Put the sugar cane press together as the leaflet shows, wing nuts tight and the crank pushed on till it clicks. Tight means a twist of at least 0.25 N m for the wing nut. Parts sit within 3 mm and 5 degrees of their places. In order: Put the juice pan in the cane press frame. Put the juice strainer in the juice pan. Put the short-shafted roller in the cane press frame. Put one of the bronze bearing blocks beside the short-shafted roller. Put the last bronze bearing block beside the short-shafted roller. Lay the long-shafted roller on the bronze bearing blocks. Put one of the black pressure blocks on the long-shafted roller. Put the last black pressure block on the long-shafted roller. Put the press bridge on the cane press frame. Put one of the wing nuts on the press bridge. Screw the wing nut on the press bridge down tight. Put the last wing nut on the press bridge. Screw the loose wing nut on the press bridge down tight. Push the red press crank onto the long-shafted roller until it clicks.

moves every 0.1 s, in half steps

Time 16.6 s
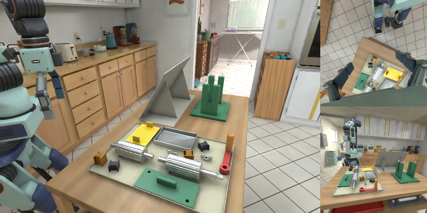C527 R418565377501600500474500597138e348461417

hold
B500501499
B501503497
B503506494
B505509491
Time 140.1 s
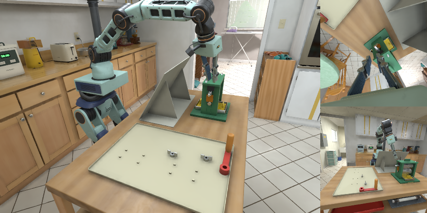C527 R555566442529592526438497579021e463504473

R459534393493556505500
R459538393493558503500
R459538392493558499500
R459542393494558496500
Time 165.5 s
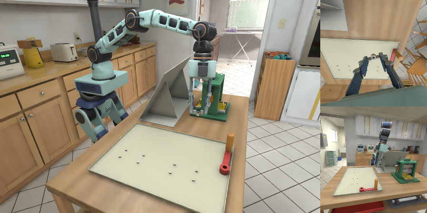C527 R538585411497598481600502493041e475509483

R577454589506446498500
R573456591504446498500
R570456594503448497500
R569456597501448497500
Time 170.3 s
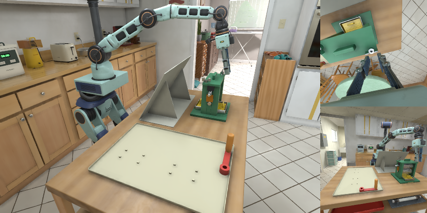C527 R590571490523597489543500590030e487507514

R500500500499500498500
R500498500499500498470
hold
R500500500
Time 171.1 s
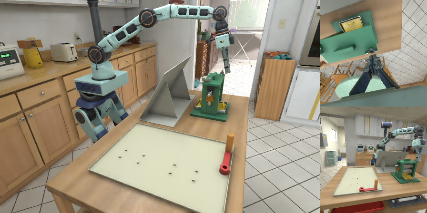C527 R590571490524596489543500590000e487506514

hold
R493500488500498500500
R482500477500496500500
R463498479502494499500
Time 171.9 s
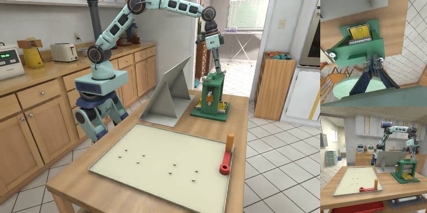C527 R577571491526596491536499593000e474490512

R503502559501490502500
R530502550503490501500
R548502536502492499500
R558502504500492500500
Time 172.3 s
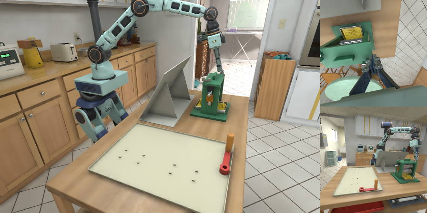C527 R582571500526596493530498595000e477493515

R557502480499492498500
R539502458501492497500
R512502445501492497500
R488502440501492497500
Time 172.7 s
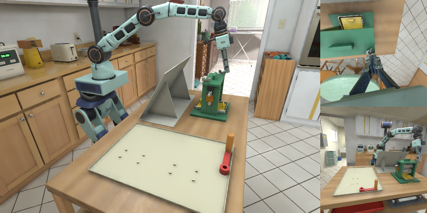C527 R590571492527596496523498597000e484503511

R469502446499492498500
R451500471499492498500
R442498501499492498500
R446500527500492500500
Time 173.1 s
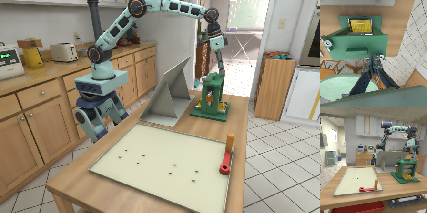C527 R580571487529596497518498598000e476493507

R466500547500492500500
R494502557501490502500
R518502558501490502500
R542502543502492499500
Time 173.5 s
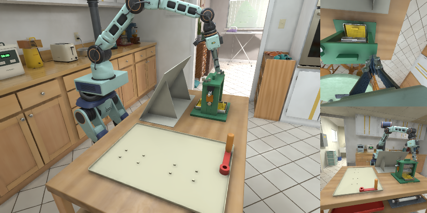C527 R579572499529596499511497599000e473489511

R553502519499492498500
R558500488501492497500
R548500465501492497500
R523502447501492497500
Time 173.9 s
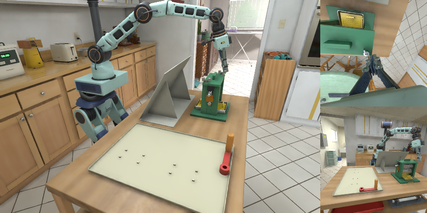C527 R590571496530595502505497600000e481500509

R500502439499492498500
R475502446499492498500
R453502461501492497500
R441500490501492497500
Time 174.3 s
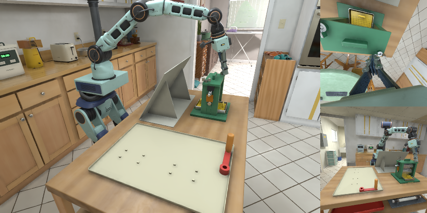C527 R584572486532595504499496600000e478498503

R441500514499492498500
R461498541499492498500
R479500554500492500500
R509502557500490500500
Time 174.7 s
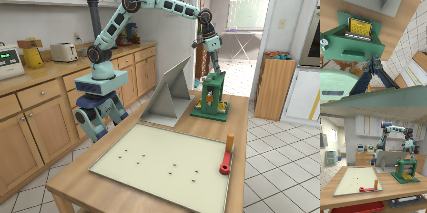C527 R577572494533594505493497600000e469488505

R533500551500490500500
R550500527500492500500
R560502503501492497500
R550502475500492496500
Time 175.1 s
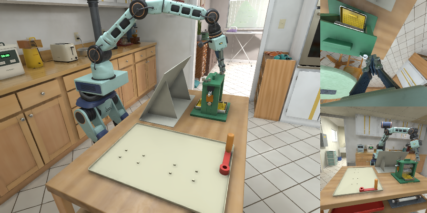C527 R587572499533594507486497599000e477495507

R534502453500492496500
R510502441501492497500
R487502438501492497500
R463502453501494497500
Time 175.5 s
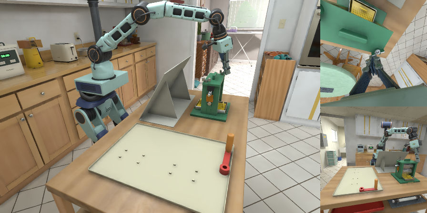C527 R589572489534594510481497598000e479501501

R445500478498494496500
R440500506499492498500
R450498530499492498500
R473500548500492500500
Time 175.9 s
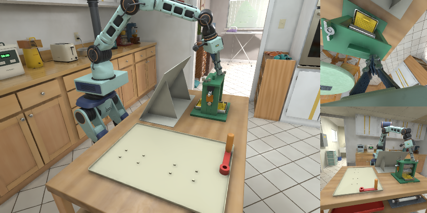C527 R577572490536593511475499597000e468489499

R495502561500490500500
R523502555499490498500
R546500537499492498500
R557500511501492497500
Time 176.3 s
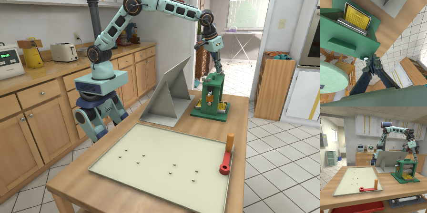C527 R583572500536592513469499595000e471490502

R557502487501492497500
R541502459501492497500
R525502446500492496500
R508502447
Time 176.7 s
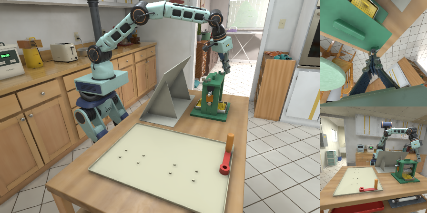C527 R590572491537592515463500593000e478501499

R493502464499496498500
R493500509
R501500543499500498540
R505500542499500498540
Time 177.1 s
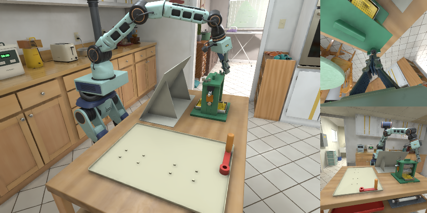C527 R590572495538591515462500592001e477500498

R503500516500500500540
R502500499500500500540
R501500497500500500538
hold
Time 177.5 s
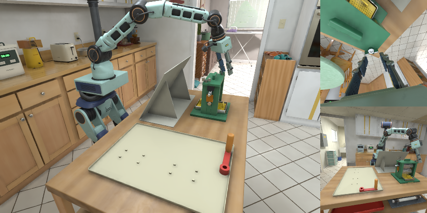C527 R590572495538591515462500592053e478499499

hold
R500500500
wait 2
R484498494
R469496487
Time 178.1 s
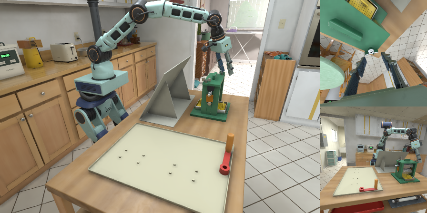C527 R589572495538591515462500592056e476498499

R463494485500502500500
R469496487500502500476
R482498493
hold
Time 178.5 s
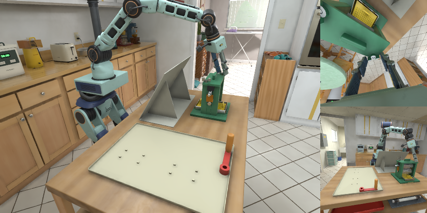C527 R582571492538591515463501593042e471492498

R500502500501500502500
hold
hold
R500502500501502502500
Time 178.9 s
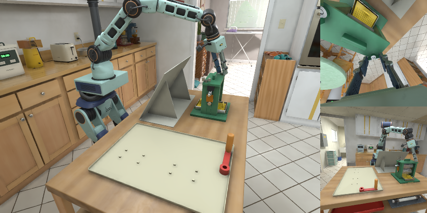C527 R582571492538591515463501593041e471492498

R500502500500518500500
R499502503500536500500
R499502503500544500500
R499502503500544500500
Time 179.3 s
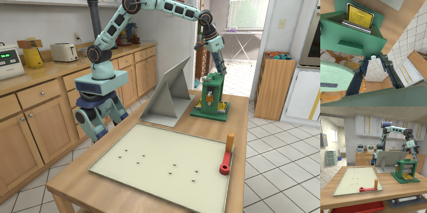C527 R582571493541591505488500599041e470489503

R501500502500544500500
R501500502500544500500
R501500502500542500500
R501500502500542500500
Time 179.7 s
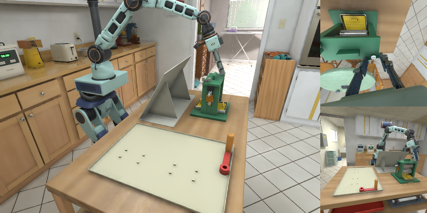C527 R582571493540591491521500598041e470486512

R501500502500544500500
R501500502500544500500
R501500502500548500500
R503500501500552500500
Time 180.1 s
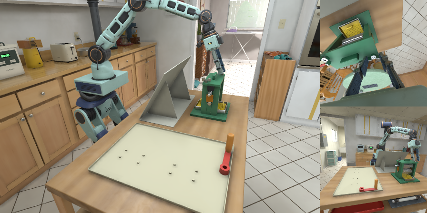C527 R583571494535591480550500587041e473487521

R503500501500554500500
R503498501497552499500
R503498501497534499500
R500498500
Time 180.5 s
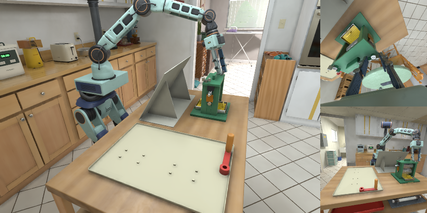C527 R583572494526591469576500565041e479493528

hold
hold
R500498500500502500513
hold
hold
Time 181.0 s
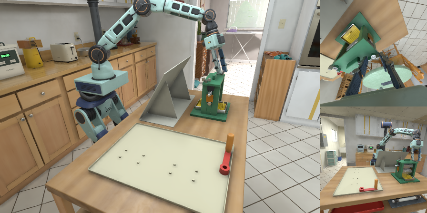C527 R583571494526591469576500565044e479493528

hold
hold
hold
hold
hold
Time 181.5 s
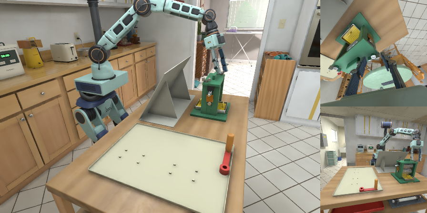C527 R583571494526591469576500565054e479493529

R498488501
R496472500
R487450495500498500500
R475438482501496502492
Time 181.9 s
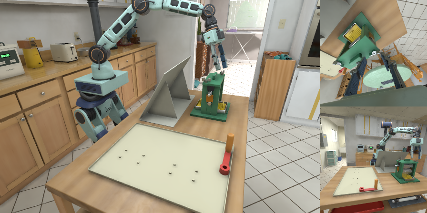C527 R581564493526591469576500565054e477491528

R455440454498492505500
R437454427498484510500
R428472411497474514500
R424484406494466518500
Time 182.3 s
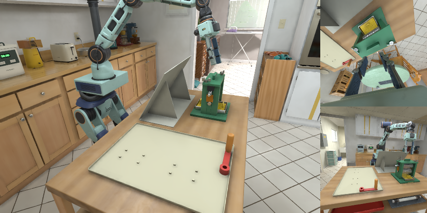C527 R569555480524592470567506574046e467482522

R424496406494460522500
R424502408495456524500
R423508405494452526500
R426512407495452524500
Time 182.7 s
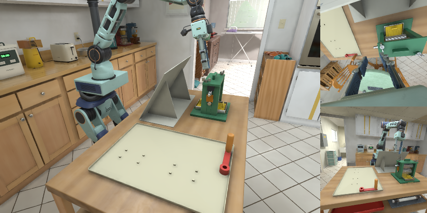C527 R550555457518595473532521592046e459478512

R427518409497452523500
R426522407497450523500
R426526407497450523500
R426530407499450522500
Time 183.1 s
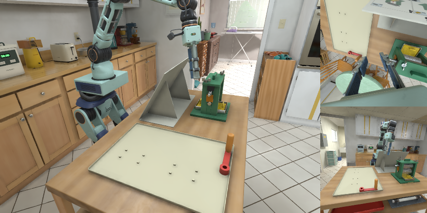C527 R534561437511596476493525597046e454478502

R430534410500450522500
R429538409500450522500
R430540412500450522500
R434540415501452519500
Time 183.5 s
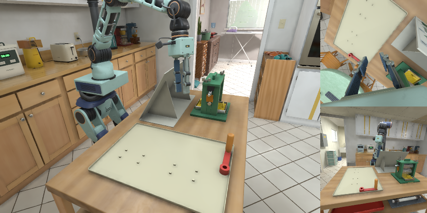C527 R519569417504598480453520586046e452482490

R439542422501456519500
R449536435502462514500
R463526455500472511500
R478516473500484506500
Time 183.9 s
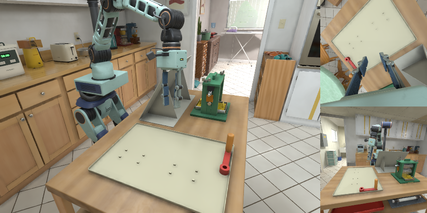C527 R509576404499598482432513572046e450487480

R493506488499492503500
R498502496
R501500502500500500500
R501500502
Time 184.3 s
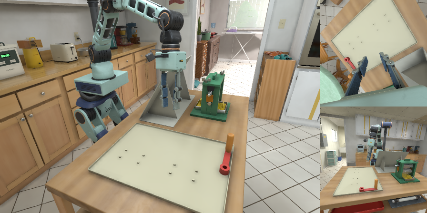C527 R508577403499598481430513570046e450488479

R500500500
B500499500
B499497501
B498495503
B497493504
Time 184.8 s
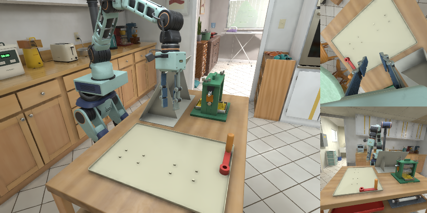C527 R508577403499598481430513570046e450488478

B496492504
B496490505
B495488506
B494487507
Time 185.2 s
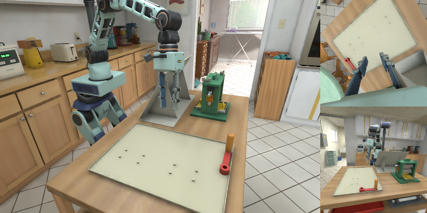C527 R506577401499598481429513569046e447488476

B493485508
B493483508
B492481509
B492479510
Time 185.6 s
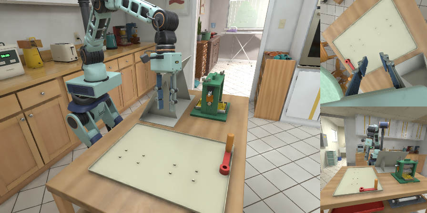C527 R504577399500598481427513567046e443488472

B491478512
B490477512
B489475513
B489474513
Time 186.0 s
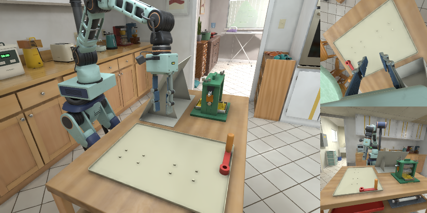C527 R500577395500598481425513565046e437488466

B489472514
B488471515
B487469516
B487468516
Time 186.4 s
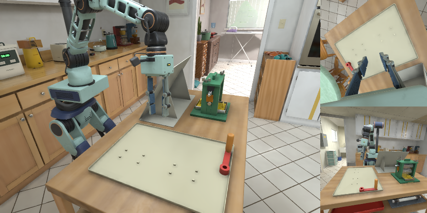C527 R496577390501598481422513561046e430488458

B486467516
B486466517
B486465518
B485464519
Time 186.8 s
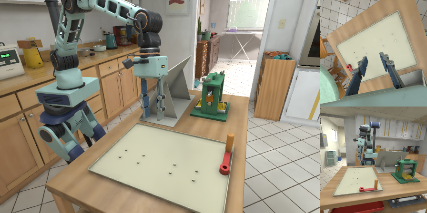C527 R492576384502598482419513557046e422488448

B485464519
B485463519
B484462519
B484461519
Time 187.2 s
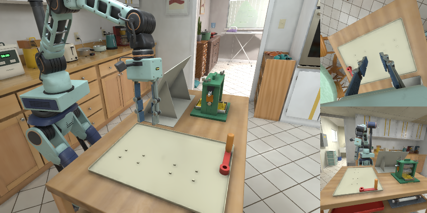C527 R488577378503598482416513553046e414488437

B484460520
B484460520
B483460520
B483460520
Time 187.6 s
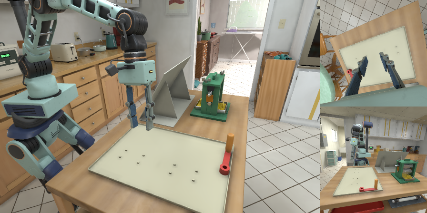C527 R484577371504598482413513548046e406488425

B483459521
B483458521
B483459521
B484460521
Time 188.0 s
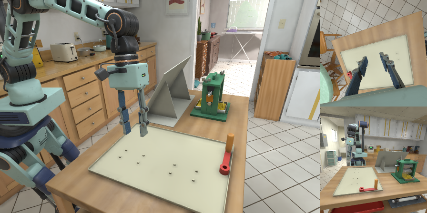C527 R479577361506598482410513541046e398488412

B484459521
B483460520
B483460520
B484460520
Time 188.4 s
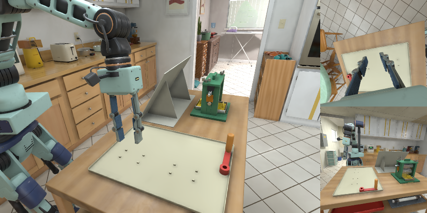C527 R476577354506598483408512536046e392488399

B484460520
B484461520
B484462520
B484462519
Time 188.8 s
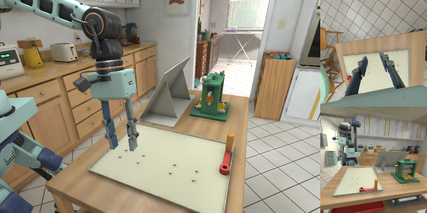C527 R473577346508598483405513530046e387488385

B485463518
B486465518
B486465518
B486466517
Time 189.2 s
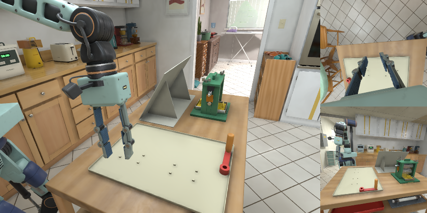C527 R471577339509598484404513525046e383488373

B486467517
B487469516
B487470515
B488470515
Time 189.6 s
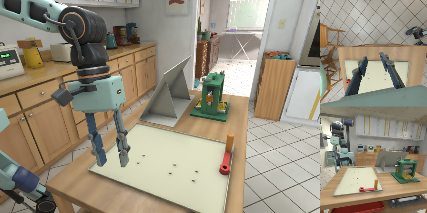C527 R469577331509598484403513520046e379488362

B489472514
B489474513
B489476513
B490477512
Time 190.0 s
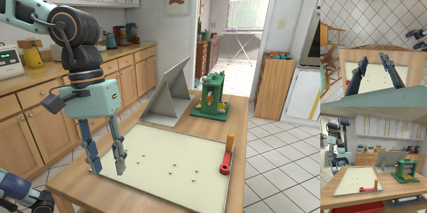C527 R468577326510598484402513516046e377488352

B491478511
B492480510
B492481510
B493483509
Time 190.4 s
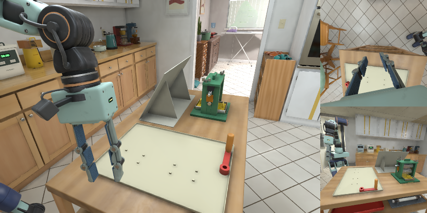C527 R468577321511598485402513512046e376488345

B494485507
B494487506
B495489506
B496490505
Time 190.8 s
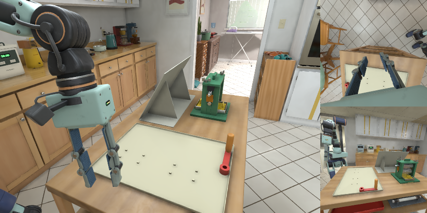C527 R467577318511598485401513511046e375488340

B497492504
B497494503
B498496502
B499497501
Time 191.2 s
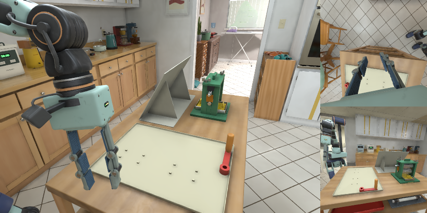C527 R467577317511598485401513509046e375488338

hold
hold
hold
hold
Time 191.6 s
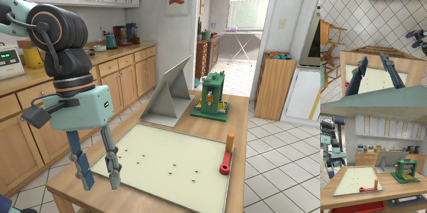C527 R467577316511598485401513509046e375488337

B500498502
B501495506
B502491509
B503488512
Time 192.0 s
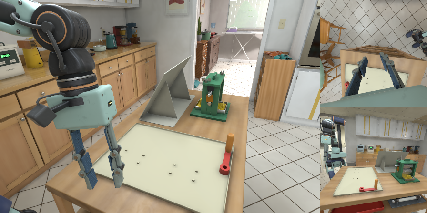C527 R469577317511598485401513507046e376488337

B504486515
B504484518
B505481521
B506478524
